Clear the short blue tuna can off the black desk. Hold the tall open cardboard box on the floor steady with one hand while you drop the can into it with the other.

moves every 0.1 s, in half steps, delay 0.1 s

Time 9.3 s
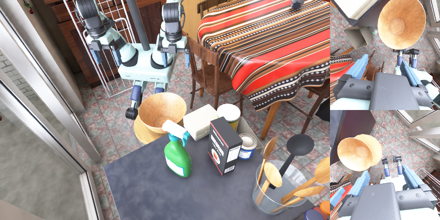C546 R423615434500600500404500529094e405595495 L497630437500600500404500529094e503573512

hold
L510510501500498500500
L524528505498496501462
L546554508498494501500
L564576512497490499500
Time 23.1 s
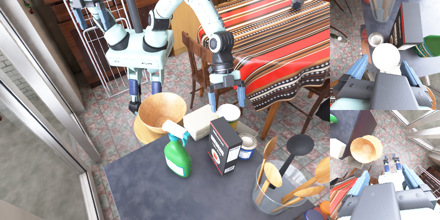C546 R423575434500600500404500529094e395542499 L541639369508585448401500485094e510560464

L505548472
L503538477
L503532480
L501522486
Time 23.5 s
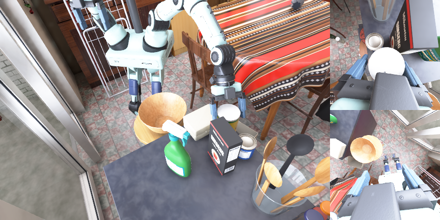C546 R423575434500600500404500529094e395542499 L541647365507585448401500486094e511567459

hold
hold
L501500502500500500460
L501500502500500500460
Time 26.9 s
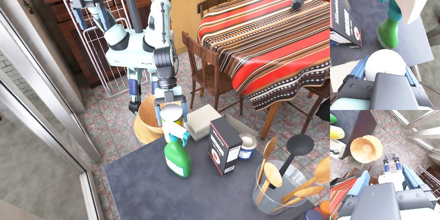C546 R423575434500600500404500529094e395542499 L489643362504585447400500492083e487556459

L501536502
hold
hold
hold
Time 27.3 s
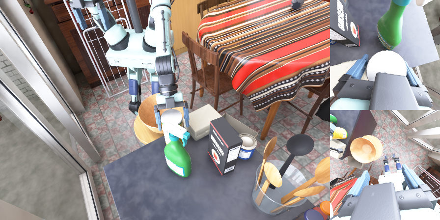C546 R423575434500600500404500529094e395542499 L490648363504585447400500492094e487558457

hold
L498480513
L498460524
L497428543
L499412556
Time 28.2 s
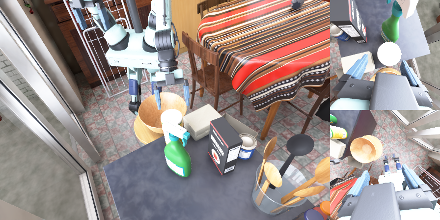C546 R423575434500600500404500529094e395542499 L494628376503585447400500493094e493544474

L621482531497506499500
L626494523496506500500
L627504513493506499500
L627514506491506500500
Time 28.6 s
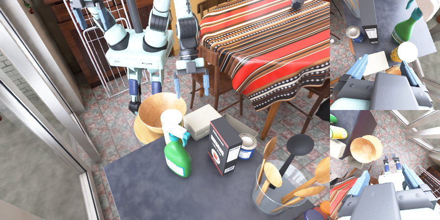C546 R423575434500600500404500529094e395542499 L515626381501583445400500497094e502543479

L627524497488508500500
L626530491487508501500
L622540488484508500500
L617552484483506498500
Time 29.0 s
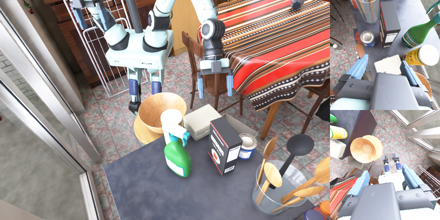C546 R423575434500600500404500529094e395542499 L536630380499579439400499501094e512549477

L604568480480504497500
L591582474478502498500
L572590464477500499500
L555588455478500501500
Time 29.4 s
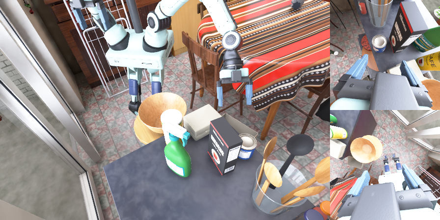C546 R423575434500600500404500529094e395542499 L552643375498572431400500503094e526562475

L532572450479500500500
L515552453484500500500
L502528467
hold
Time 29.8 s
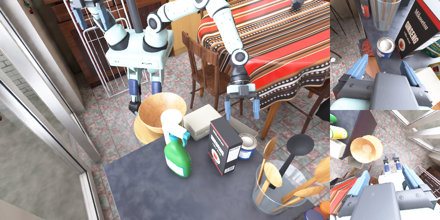C546 R423575434500600500404500529094e395542499 L556653368498565424400500503094e534576472

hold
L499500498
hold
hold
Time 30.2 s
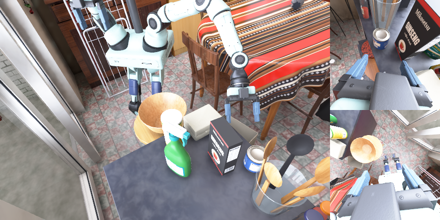C546 R423575434500600500404500529094e395542499 L556653367498564424400500503094e534576472

hold
L508500477498498501500
L517500453
L528500424496494500500
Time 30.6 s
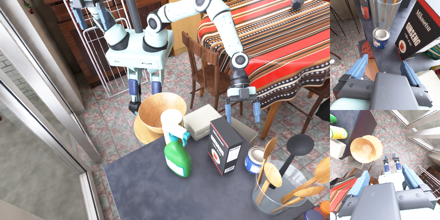C546 R423575434500600500404500529094e395542499 L557653364498564423400500502094e533579470

L532506406495492498500
L523524402490486499500
L510542405486480499500
L502552418481474499500
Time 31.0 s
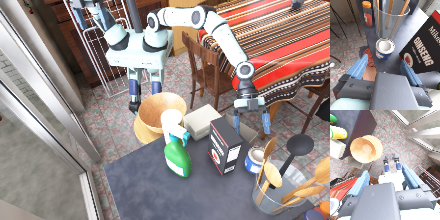C546 R423575434500600500404500529094e395542499 L561656349503561420400500496094e527593458

L502550430478472498500
L505538449480474497500
L506528462484478495500
L508520470486482496500
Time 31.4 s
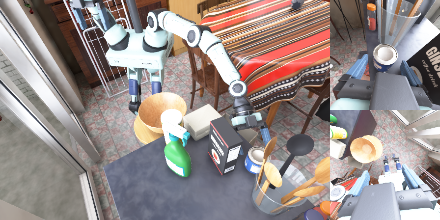C546 R423575434500600500404500529094e395542499 L561663339516551416402500482094e523607452

L506516474489484497500
L504512482
hold
hold
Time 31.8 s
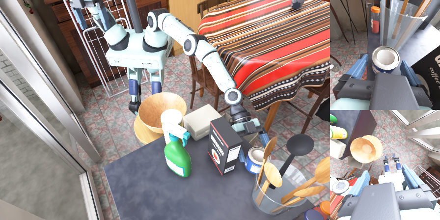C546 R423575434500600500404500529094e395542499 L562666335522547415403500475094e519614450

hold
L500500500500500500460
L500500500500500500460
L500500500500500500460
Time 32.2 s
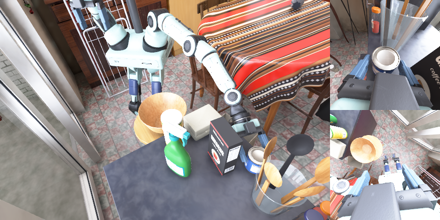C546 R423575434500600500404500529094e395542499 L562665335522547415403500475071e519614450

L500500500500500500490
L500500500500500500490
L500500500500500500490
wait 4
R502520512495504503500 L499488507503504501500
R504542528489508504500 L497476515507508501500
R508570546479512507500 L496458530510516501500
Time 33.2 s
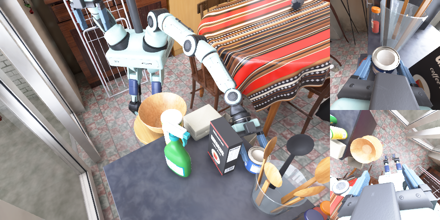C546 R423578435499600498405499530094e394540502 L562665336520549415403500476072e520612451

R508588560473512509462 L495444540513520502500
R507604565467512512500 L497436552517524502500
R509614564464508513500 L496432558520526503500
R510616550461500513500 L503434570520524503500
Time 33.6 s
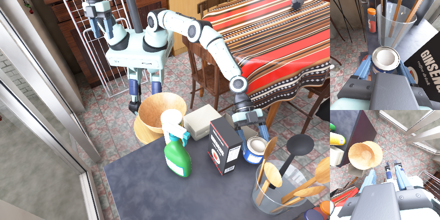C546 R424594445492598481407499537056e386533517 L561655344509556418401500489072e525596455

R515614535459490514500 L507440581520518503500
R522600511462478510500 L515462592520508503500
R531586489466470510500 L521484598521500504500
R536570470472464507500 L528506602523494503500
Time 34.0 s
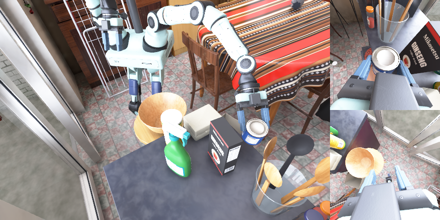C546 R428611448488590458404500528056e385532522 L563648358503566425400500496072e528581463

R544558459475460505500 L530514602523492503500
R550548454476458502500 L531516604523490503500e496444530
R556540452478456501500 L530516607524488505500e495450528
R560536452481456499500 L530516607524488505500e494454526
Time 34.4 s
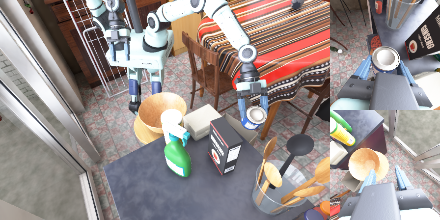C546 R435621441497583444400500505056e391532517 L568650375505575434400498491072e528571469

R566532451483454498500 L530518607524488505500
R569530452485454497500 L530518607523488503500
R574528451485454497500 L530516607523488503500
R576528455485454497500 L530516605523488503500
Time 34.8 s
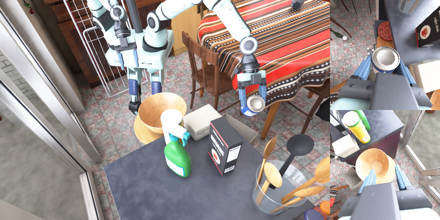C546 R447626433514577438402501479056e396535511 L573654393507583445401498484072e528565474

R580528459485454494500 L530516605524488505500
R587530467485454494500 L530516605524490505500
R590530472487454493500 L529516608524490505500
R596532475487454493500 L528514606523490503500
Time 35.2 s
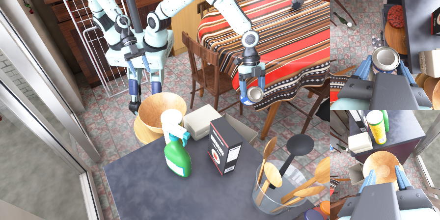C546 R461632427532572439411500454056e402540502 L578656411508590457403498477072e527561477

R603532479489454493500 L528514606523488503500
R614538486488454491500 L527512597523488503500
R623542495490456490500 L525514589521490504500
R630550502489460488500e518590414 L520510572515492503500
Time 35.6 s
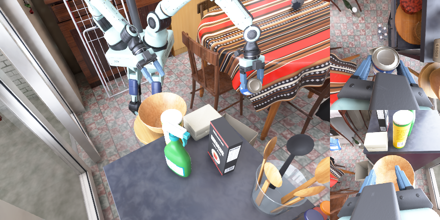C546 R479638425551567446427500432056e401551488 L583659427509595470404499470072e528559479

R633552508490466490500e536594425 L515508556513494502500
R632556515490474490500e544600432 L508502535
R630558518492482491500
R626560523492492491500 L500498504
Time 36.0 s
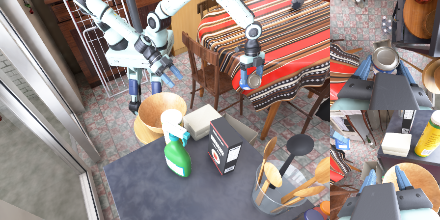C546 R501648428563562453440500420056e409566477 L585660435508597475405500468072e528559480

R622562525493500492500
R620564529493508492500
R618566530493512492500e608588508
R615568534494518494500
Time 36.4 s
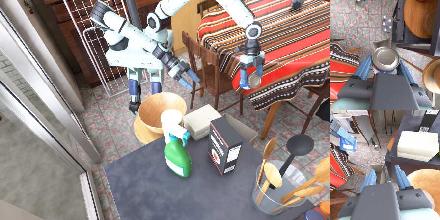C546 R522659433565558451439500420056e424581474 L585660435508597475405500468072e528559480

R614570535494520494500
R607570536495524496500e624586556
R599566533495526496500e616586568
R583556529495524496500e599578570
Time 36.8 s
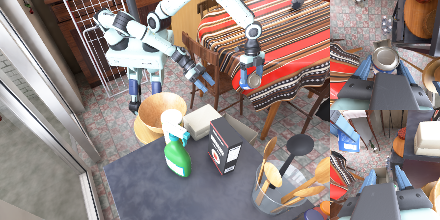C546 R540671439560555442431500428056e444595482 L585660435508597475405500468072e528559480

R565542521496520498500
R538526511
R518510504
R504502500499502498500
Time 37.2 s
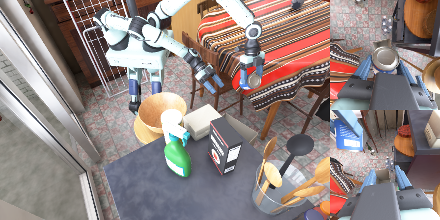C546 R549677442556554437425500434056e454604490 L585660435508597475405500468072e528559480

hold
hold
hold
R498502501 L501500502
R499506503 L500506504
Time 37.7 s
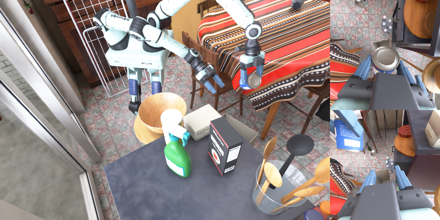C546 R549677442556553437425500434056e454605490 L585660435508597475405500468072e528559480

R500516504e499518507 L500516504e500518504
R501526506e500534512 L501526506e499530507
R501538506e497548515 L501538506502500499500e498546513
R501546506500500500500e495556516 L501542506e499556514
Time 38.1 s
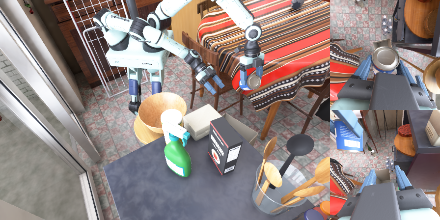C546 R549680443556553437425501434056e454609491 L585664435509597476405500468072e528563481

R502550499e497562515 L500550500e499562514
R499562494e497570515 L497558495e500568509
R499566494e498574513 L500564496e502568508
R498560497e499568510 L499558498e501564506
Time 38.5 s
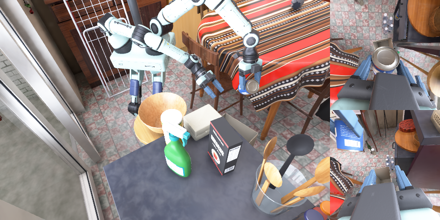C546 R549689443556553437425501434056e454620494 L585673436509597476405501468072e528574483

R499558498e498564508 L499556498498500501500e501562506
R499552498e498558508 L498552497e500558504
R498550497e499556507 L499548498e500556504
R499552498e498556505 L499550498e500554504
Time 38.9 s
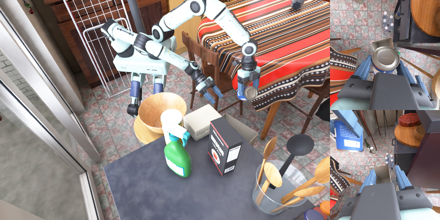C546 R549699443556553437425501434056e454631496 L585683436509597475405500468072e528585484

R498552497e498556505 L499550498e500554504
R499554498e499558503 L499550498e499554503
R500554500e500558504 L499552498e501554502
R500552500e499556503 L499552498e500552500
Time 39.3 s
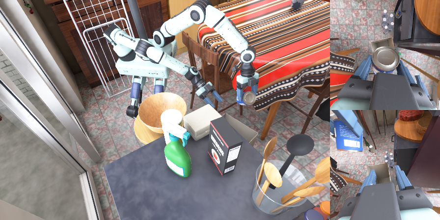C546 R549708442556553437425501434056e453640496 L585692435509597475405500468072e528594484

R500552500e499554503 L499552498e500552500
R499552498e498554501 L500550500e500552500
R499554498e500556500 L500552500e500554500
R499554498e500556500 L500552500e498554501
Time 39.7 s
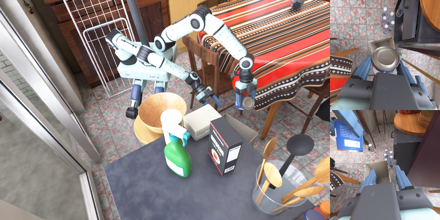C546 R549717442556553437425501434056e453650497 L585701435508597475405500468072e529603484

R500556500e499558498 L500554500e499556498
R500558500e499560498 L499556498e498556497
R500556500e498558497 L500552500e498554497
R499556498e498558497 L500554500e498554497
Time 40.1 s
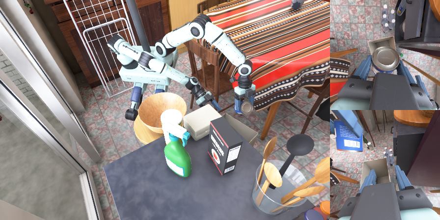C546 R549726442556553437425501434056e453659496 L585710435509597475405500468072e528612484

R499552498e497554495 L500550500e496552498
R500552500e497554495 L497550499e496552498
R500550500e498552492 L499548498e495552496
R500550500e498552492 L499548498e495552496
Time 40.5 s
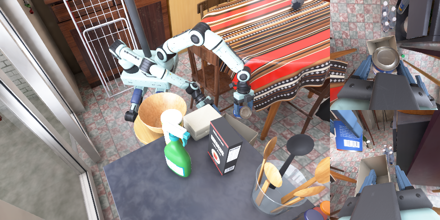C546 R549735442556553437425501434056e453668495 L585719435509597475405500468072e528621483

R499550498e498552492 L500548500e495552496
R499552498e498554492 L500550500e495552496
R500552500e498554492 L498552501e494552494
R500552500e498552492 L500550500e496552493
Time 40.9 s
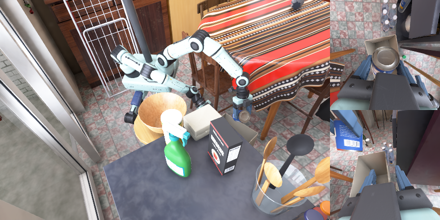C546 R549744442556553437425501434056e452677494 L585727435509597475405500468072e527630482

R500548500e498550492 L500548500e497548495
R500544500498500501500e498546492 L501542502e497544495
R500538500e498540492 L500536500e496538498
R498530501e499532494 L500526500e496530498
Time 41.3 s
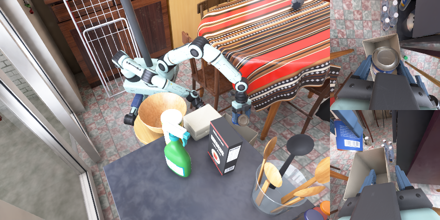C546 R549752442556553436425500434056e452685493 L585736435509597475405500468072e527638481

R501520502 L500516500e499520498
L498508501
R500504500
hold
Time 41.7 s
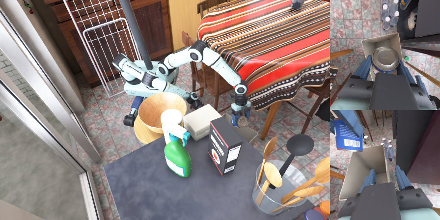C546 R549755442556553436425500434056e452688492 L585739435509597475405500468072e526640481

L500500500
hold
hold
R500518500
R502538499
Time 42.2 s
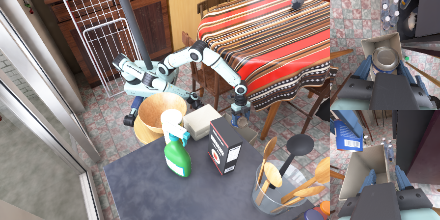C546 R549755442556553436425500434056e452688492 L585739435509597475405500468072e526640481

R503564498
R503574498
R502574499
R502564499
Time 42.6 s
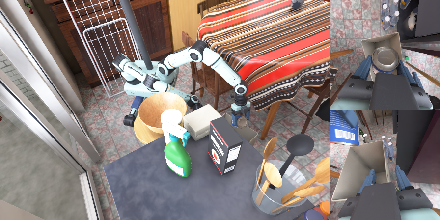C546 R550765442556553436425500434056e454698495 L585739435509597475405500468072e526640481

R500552500
R500542500
R501526502
hold
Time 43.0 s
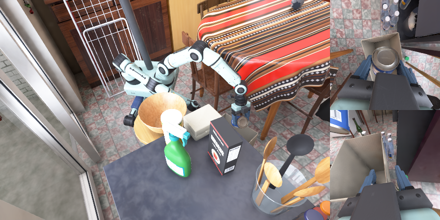C546 R550774442556553436425500434056e455705498 L585739435509597475405500468072e526640481

hold
R500500500500500500460
R500500500500500500460
R500500500500500500461
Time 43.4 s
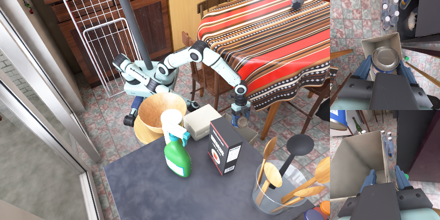C546 R550775442556553436425500434024e456705498 L585739435509597475405500468072e526640481

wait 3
R500500500
hold
hold
L500522500500498500500
L502548499503496501500
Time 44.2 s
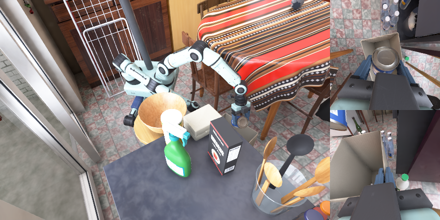C546 R550775442556553436425500434008e456705498 L585739435509597475405500468072e527641481

L502584499504494502500
L502608499504492502500
L502624499505490502500
L502632499505490502500
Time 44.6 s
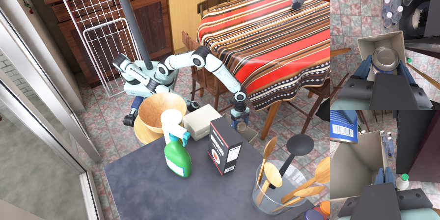C546 R550775442556553436425500434008e456705498 L585756435508597478407500464072e531650477

L503628498505490502500
L503622501505490502500
L503600501504492502500
L500578500504494502523
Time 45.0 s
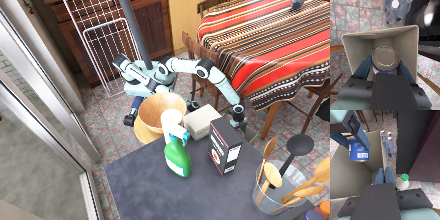C546 R550775442556553436425500434008e456705498 L586777434508598482409500459072e536666473

L500546500
hold
hold
hold
